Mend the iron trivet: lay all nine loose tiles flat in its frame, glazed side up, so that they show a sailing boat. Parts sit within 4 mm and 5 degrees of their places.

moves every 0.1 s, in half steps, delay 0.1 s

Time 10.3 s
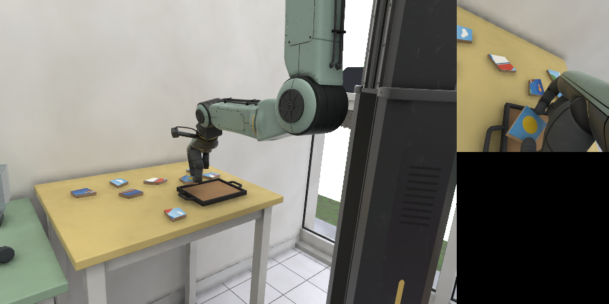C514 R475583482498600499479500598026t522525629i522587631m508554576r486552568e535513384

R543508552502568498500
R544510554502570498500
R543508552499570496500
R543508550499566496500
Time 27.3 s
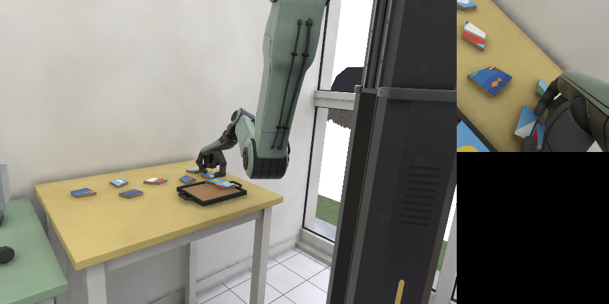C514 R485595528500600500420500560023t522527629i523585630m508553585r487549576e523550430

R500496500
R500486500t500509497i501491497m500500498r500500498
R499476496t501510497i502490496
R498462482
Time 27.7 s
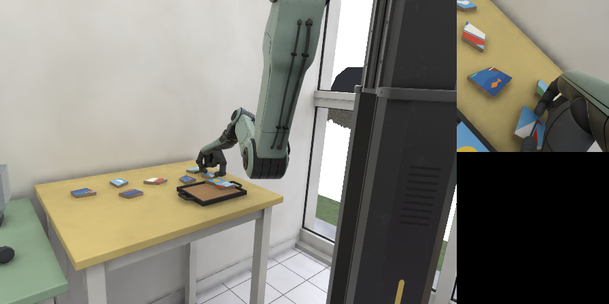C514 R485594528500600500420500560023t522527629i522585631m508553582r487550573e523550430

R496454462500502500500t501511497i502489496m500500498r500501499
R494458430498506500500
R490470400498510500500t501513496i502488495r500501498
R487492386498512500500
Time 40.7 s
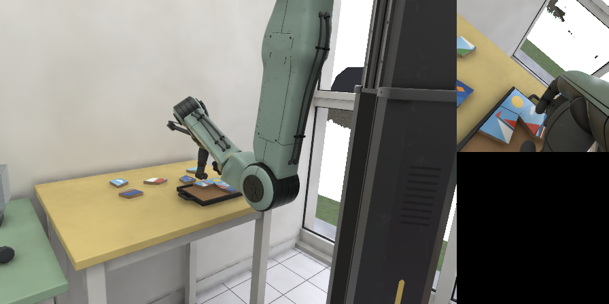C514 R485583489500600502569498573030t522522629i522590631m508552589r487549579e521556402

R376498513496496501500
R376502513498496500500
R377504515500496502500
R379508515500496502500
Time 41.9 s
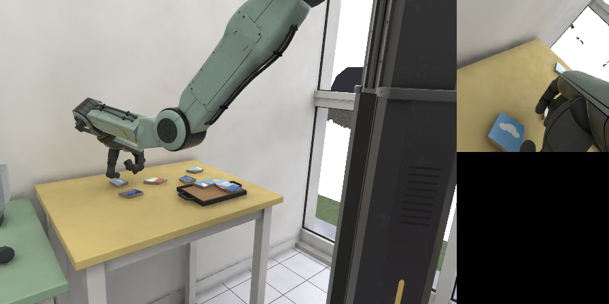C514 R412589497501600500563499578030t522522629i522590631m508552589r487549579e470531427

R480504502
R496500501500498502500
hold
hold
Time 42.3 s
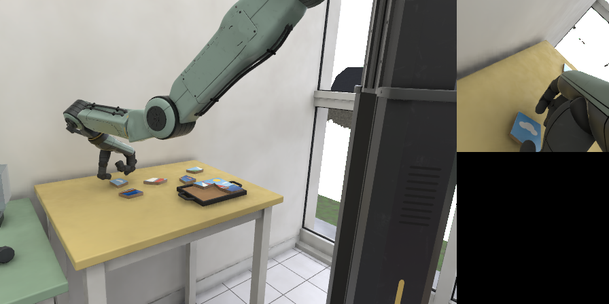C514 R406590497501600500562500578030t522522629i522590631m508552589r487549579e465526429

R498512502500500502500
R499522504
R501522504
R500516502t500502500i500498500
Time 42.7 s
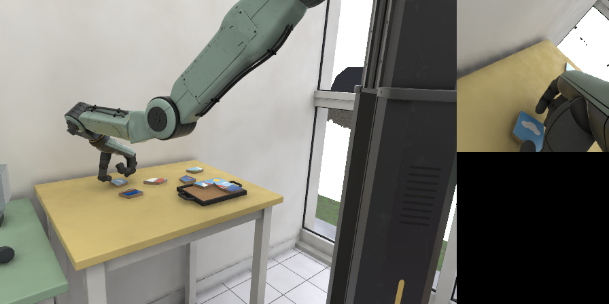C514 R406593498500600500562500578030t522522629i522590631m508552589r487549579e465526429

R500510500t501506500i501495500
Rt500509500i501492500
Rt500510500i501490500
Rt500498499i500498499
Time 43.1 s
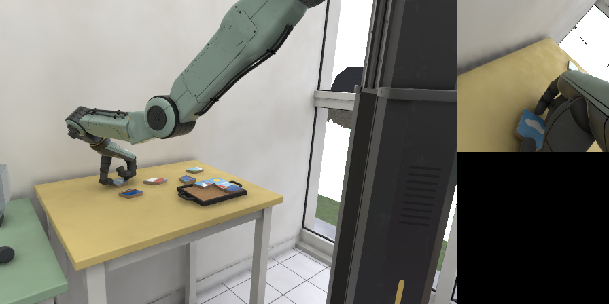C514 R406595498500600500562500578023t522527629i522586631m508552589r487549579e465526430

Rt500504497i501492496m500500498r500500498
R500502500t501510495i502487494m500500496r500500496
Rt501515495i502486494
Rm500500496r500500497
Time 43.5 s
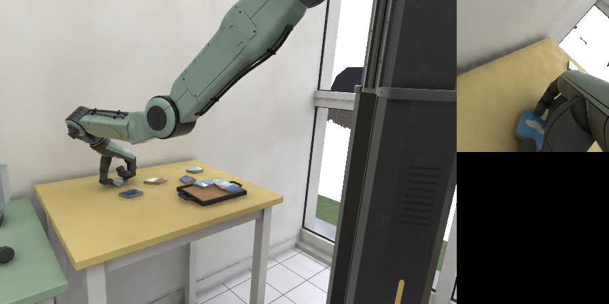C514 R406595498500600500562500578023t522526629i523584630m508552587r487549577e465526430

Rt502517495i503484494m500500496r500500497
R500498500m500500496r500500497
R500494500m500500496r500500497
R500486500t501517494m500500496r500501497
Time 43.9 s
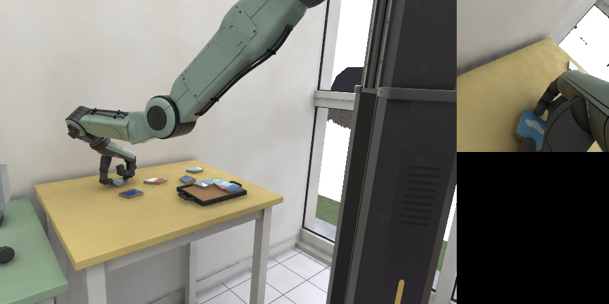C514 R406595498500600500562500578023t523526630i523584631m508552582r487549573e465526430

R502476500
R514468497500492500500m500500497r500501497
R527462494500484500500
R539464492500478500500m500501498r500501498
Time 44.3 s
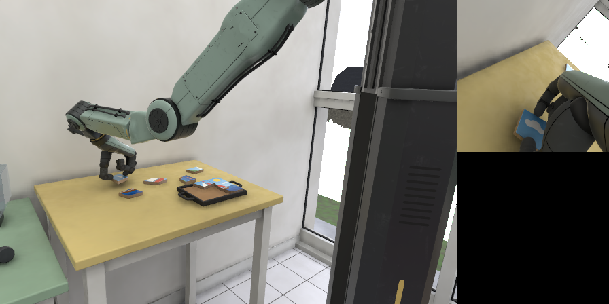C514 R407590498499600500560500580023t523526630i523584631m508553578r487550570e467529428

R547474492500474500500
R551484491500472500500
R553486491500470500500
R557486490500468498500
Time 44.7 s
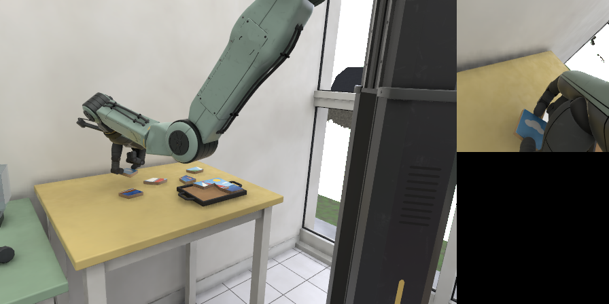C514 R417584496499600500544500590023t523526630i523584631m508553576r487551568e481540423

R569492486500462498500
R579498486500456500500
R585500485500452500500
R589504484500450500500
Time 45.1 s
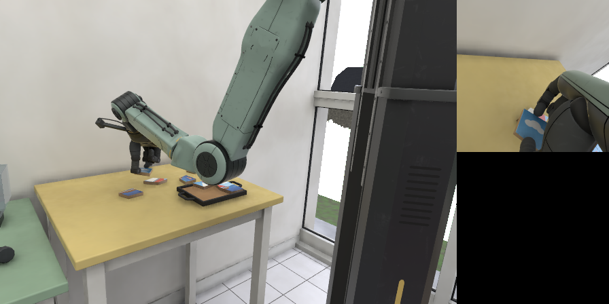C514 R431582493499600500516500599024t523526630i523584631m508554576r487551568e499550415

R592508483500448500500
R594510481500446500500
R588512482500450500500
R583514485500454500500
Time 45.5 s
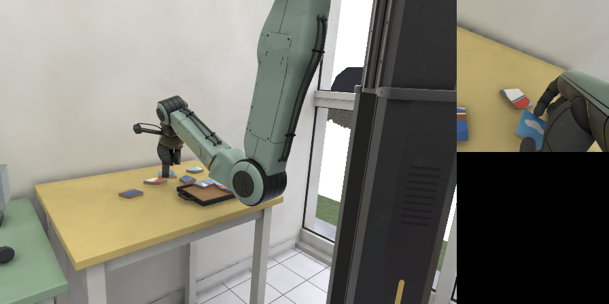C514 R452584489499600500476500597024t523526630i523584631m508554576r487551568e520555403

R575514487500458500500
R559512488500466500500
R537510492500478498500
R516504499502490498500
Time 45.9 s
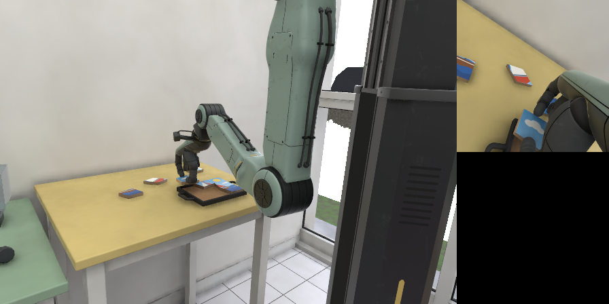C514 R468586486499600500447500585024t523526630i523584631m508554576r487551568e529556393

R504502499
hold
hold
R502514500498498498500
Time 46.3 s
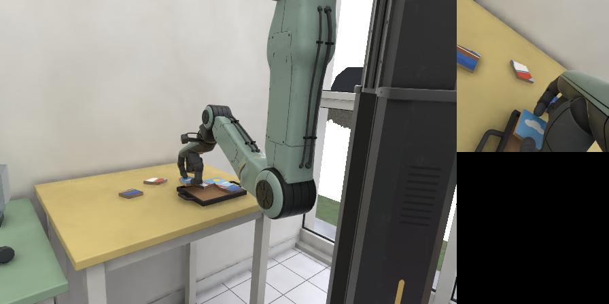C514 R470587486500600500443499582024t523526630i523584631m508554576r487551568e530556391

R504524501498496498500
R505518503500496500500
R505508503
R504506501
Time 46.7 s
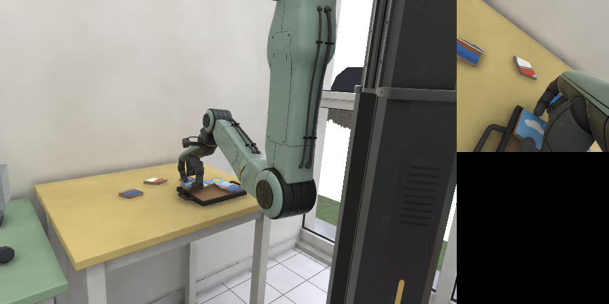C514 R470591486500600499441501581024t523526630i523584631m508554576r487551568e530556391

R502508500
R498508500
R496506503
R496504503
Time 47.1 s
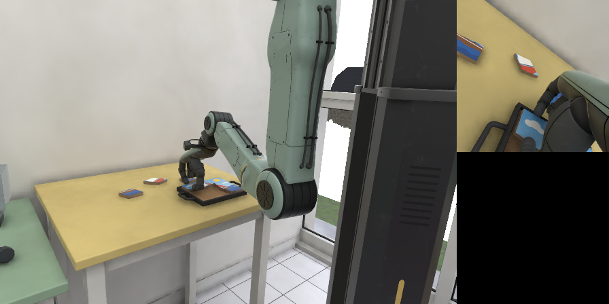C514 R471592486500600500441500581024t523526630i523584631m508554576r487551568e530556391

R496504503t501513496i501488496r500501499
Rt500504499i500496499r500501500
Rt500499500i501500500r500499500
Ri500501500r500499501
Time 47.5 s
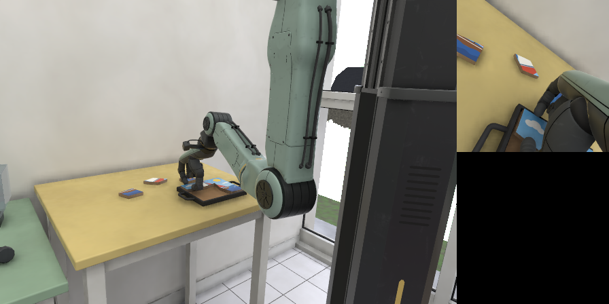C514 R470592487500600500441500581024t522526630i523584631m508554576r487552568e530556391

R500506500t500499500
R500504500t500498500i500502500
Rt500497500i500504500
R500502500t500497500i500504501
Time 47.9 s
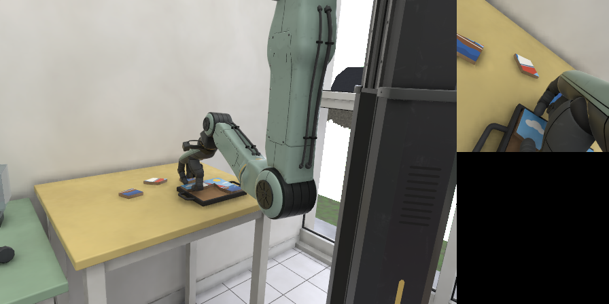C514 R470593487500600500441500581026t523524630i523584630m508554576r487551568e530556391

R500494500t500499500i499504501
R498482500i499504501
R487470507500508500500t500501500m500499503r500499502
R473462516500516500500i500501500m500499507r500498506
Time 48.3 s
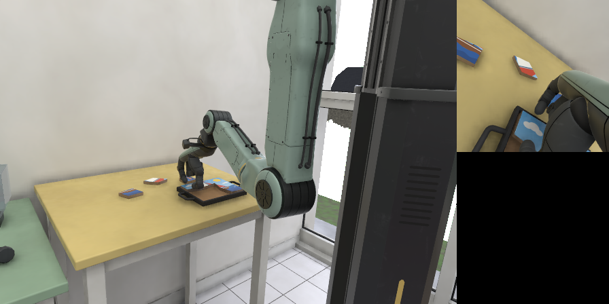C514 R470590487500600500442500581030t523522630i522589631m508553576r487551568e529556392

R449462529500530500500t500502499i500499499m500500507r500499506
R427472540500542498500m500500507r500499507
R412490547500550498500m500500506r500500506
R408508550500552500500m500500505
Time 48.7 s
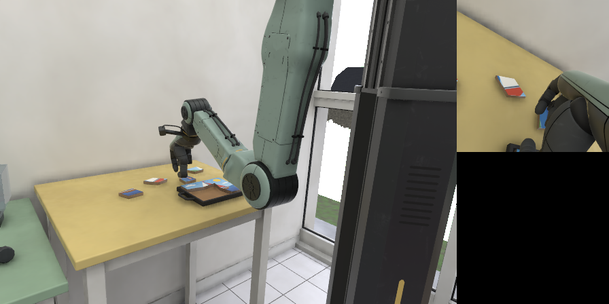C514 R457584494500600499465501594027t523524629i522589630m508553585r487549576e523556402

R412522547502550500500t499500500m500500503r500500502
R421530541502546500500
R443528530502534502500m500500501
R467520517502522502500
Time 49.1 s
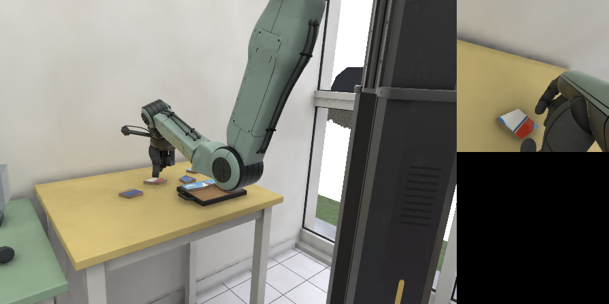C514 R439589504501600499501501600027t522524629i522588630m508552589r487549579e506551416

R487510507
R496502503500502500500
R500500500
hold
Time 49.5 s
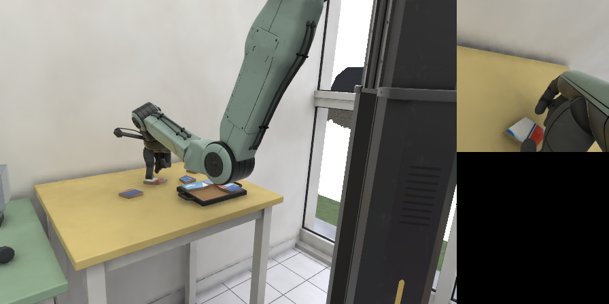C514 R436590506500600500508500600027t522524629i522588630m508553590r487549579e501549419

hold
hold
R500512500
R500522500500500502500
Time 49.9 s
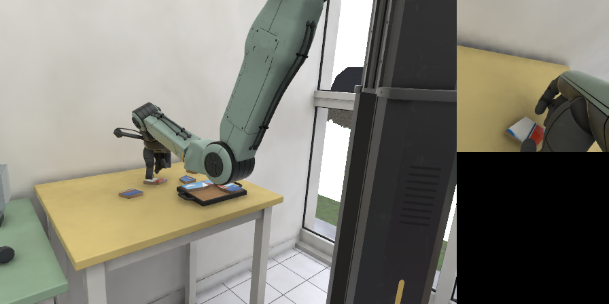C514 R436591506500600500507500600027t522524629i522588630m508552590r487549579e501549419

R500522500
R500516500t501502500i500499501
R500508500t500506500i500495501
R500504500t500509500i500492501
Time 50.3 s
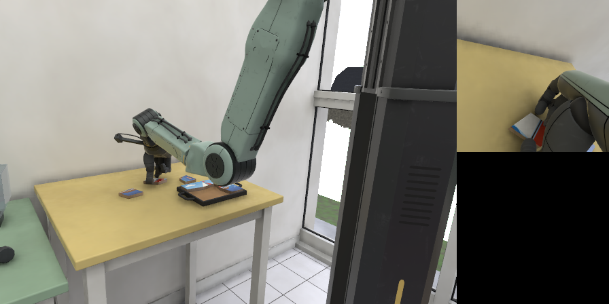C514 R436595506500600500508500600026t522525629i522588630m508553590r487549579e501550418

Rt500511500i501490500
Rt500505500i500499499
Rt501502498i501494497m500500498r500500499
Rt501508495i502488494m500499496r500500496
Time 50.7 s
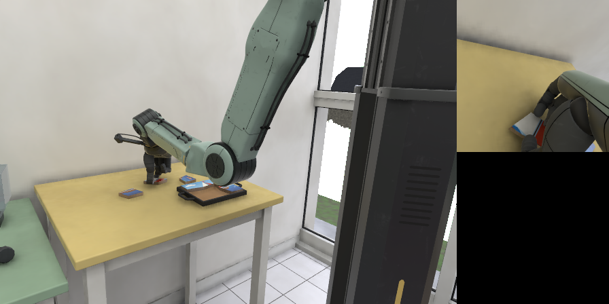C514 R436595506499600500508500600019t522530630i522584631m508553589r487549579e501550418

Rt502512494i503484493
Rt501514495m500500496r500500496
Rt501516494i503484494m500500496r500500497
R500500500m500500496r500500497
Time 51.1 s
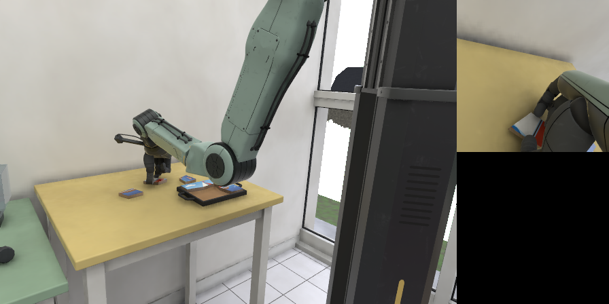C514 R436595506499600500508500600019t523529629i523583630m508552584r487549575e502550418

R500496500m500500496r500501497
R500486500
R502474500500498500500i502484493m500500496r500501497
R513462495500492500500
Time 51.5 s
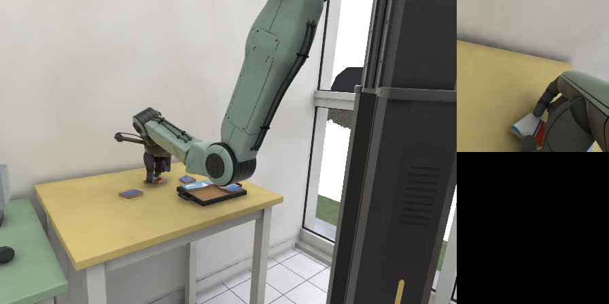C514 R436594506500600500507500600019t523529629i523582631m508552580r487550571e502550418

R532454487500484500500m500501497r500501497
R559456478500470500500
R581464469500456498500
R592478463500450498500m500501499r500501499
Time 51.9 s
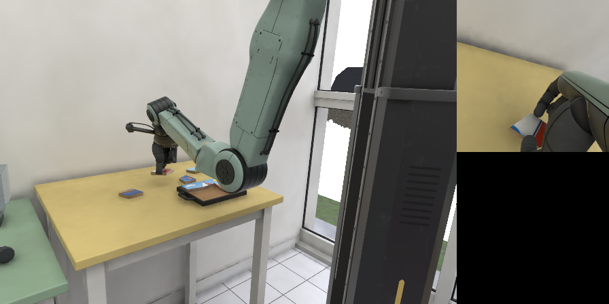C514 R445584502500600500490500599020t523529629i523582631m508553576r487551568e508552414

R596492462500450500500
R595502464500450500500
R593508464498450500500
R589512465498452500500
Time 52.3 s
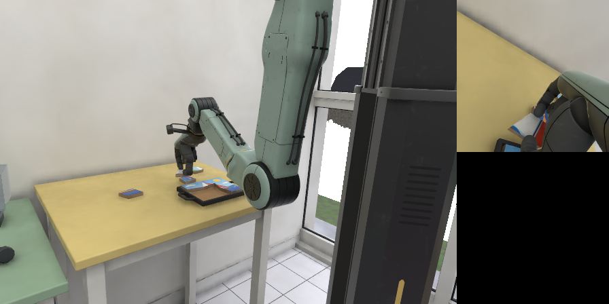C514 R466583494500600501453499588020t523529629i523582631m508554576r487552567e524556401

R587516466500454498500
R581516469500458498500
R561514477498468498500
R538512486498478498500
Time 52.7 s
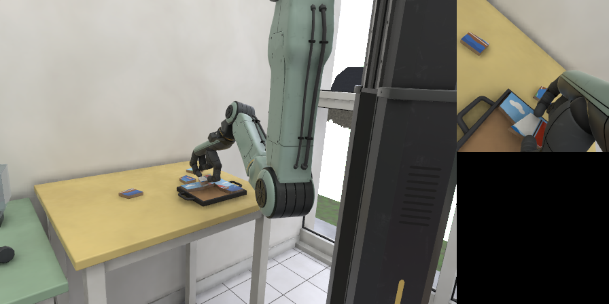C514 R484585487499600501426499568020t523529629i523582631m508554576r487552567e529556391

R519508494
hold
hold
R498502500
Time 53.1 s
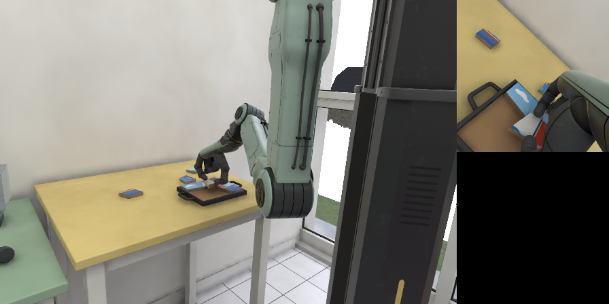C514 R488587485500600500422500563020t523529629i523582631m508554576r487552567e529556390

R500516500496500501500
R500528500493500504500
R500524502
R501510504498500500500
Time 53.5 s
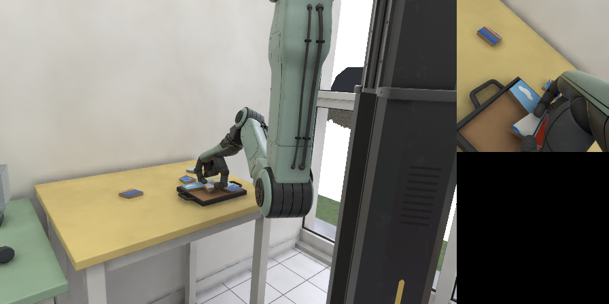C514 R487591485498600497422501563020t523529629i523582631m508554576r487552567e529556390

R501502506
R502500508t500512495i502488495
Rt500504499i501496499
R500502502t500499500i500501500
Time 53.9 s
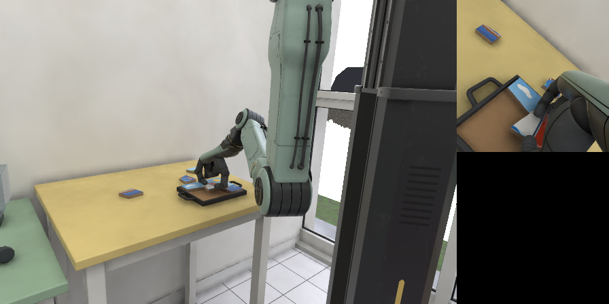C514 R488591486498600496422501562020t523529629i523582631m508554576r487552567e529556392

hold
Rt500499500
Rt500498500i499502500
Rt500498500i499504500
R500500500
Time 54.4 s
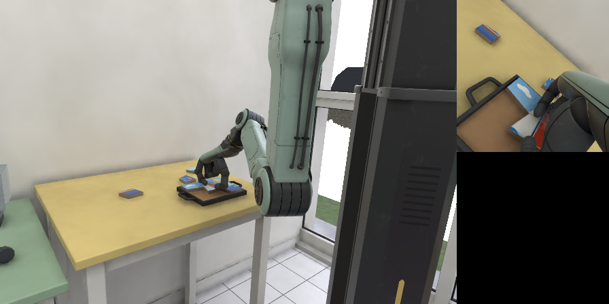C514 R488592487498600496422501562022t523527629i523583630m508554576r487552567e529556392

R500494500i499503501
R498484502t500499500i499504501
R495472515t499496500i499505500m500499505r500498504
R489466535502500500500i500503499m500498508r500497507
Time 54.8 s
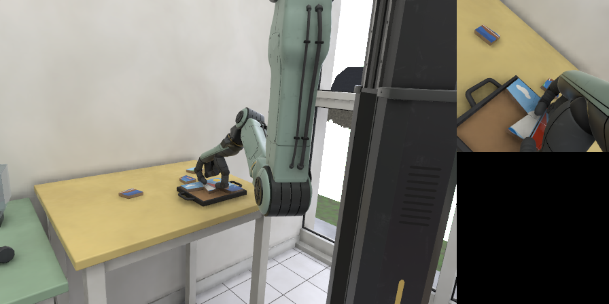C514 R488590487498600496422501563026t523526629i522587631m508554576r487552567e528556392

R477468566t500498499m500498509r500497508
R466474593502500500500m500500507r500499507
R459486609504500497500m500501506r500500505
R456496615
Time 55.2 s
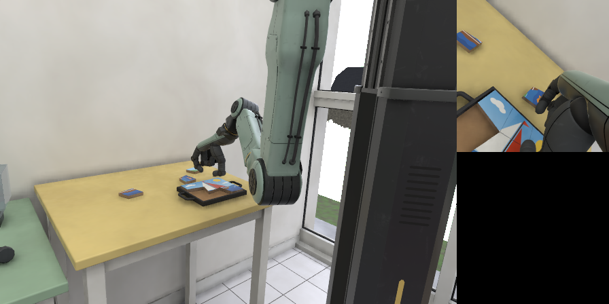C514 R483583500499600498422501562029t522522629i522590630m508552585r487548576e526555407

R456506615504502499500r500500502
R458516615m500500501
R463524606
R465528595
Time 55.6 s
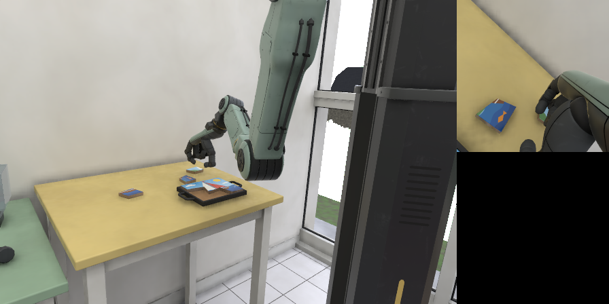C514 R473585526501600498422501563030t522522628i522590630m508553589r487548579e519549431

R474524571
R483518546
R492510522
R497504507
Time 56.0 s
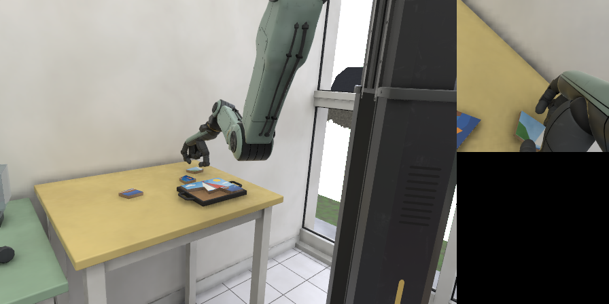C514 R468590542500600498422501563030t522522628i522590630m508553590r487548580e515542445

hold
hold
R500512500502500502500
R500524500
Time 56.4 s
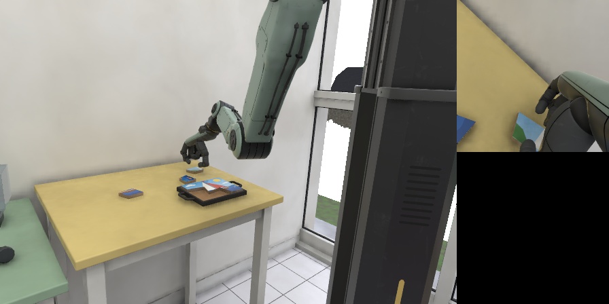C514 R467590543500600499422500563030t522522628i522590630m508553590r487548580e515541445

R500524500502500500500
R500516500t500502500i500498500
R500510500t500505500i501495500
Rt500508500i501492500
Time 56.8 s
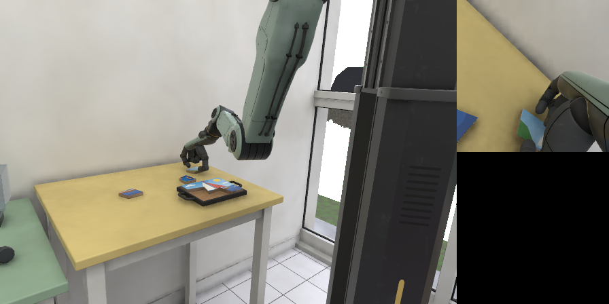C514 R467595543500600501422499563029t522523628i522590630m508553590r487548580e515542445

R500500500t500510500i501490500
Rt500505500i500499500
Rt500504498i500495498m500500498r500500498
Rt501510496i502489495m500499496r500500496
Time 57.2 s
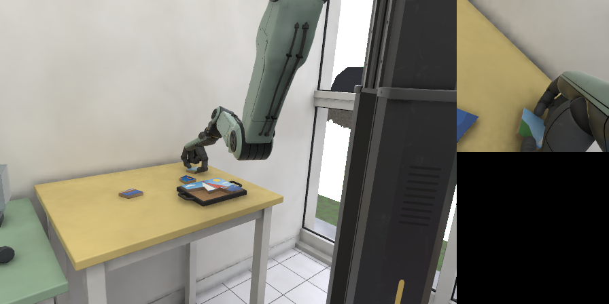C514 R467595543500600501422499563022t522528630i523585631m508553590r487548580e515542444

R500502500t501513495i502485493
Rm500500496r500500496
Rt501516495i503484494m500500496r500500497
R500498500m500500496r500500497
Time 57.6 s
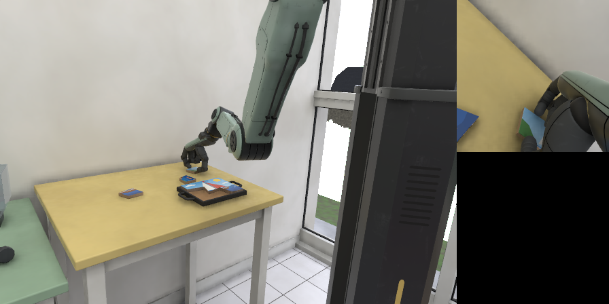C514 R467595543500600501422499563022t522528629i522585630m508552585r487548575e515542444

R500496500m500500496r500501497
R500486500m500500496r500501497
R501476496
R503462485500504500500m500501497r500501497
